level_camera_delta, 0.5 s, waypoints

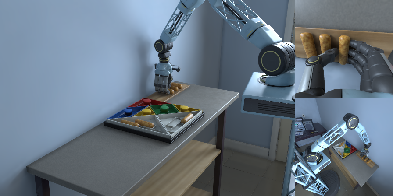R 114 768 2220, 6 99 10, -51 12 -85, 27, tips 0 -27 176, 30 24 178, 0 24 178, -30 24 178. Camera 805, 0 35 94, 100 0 0

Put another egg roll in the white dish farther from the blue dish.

R500476497500500500484t500514496i500493498m500493498r500492498
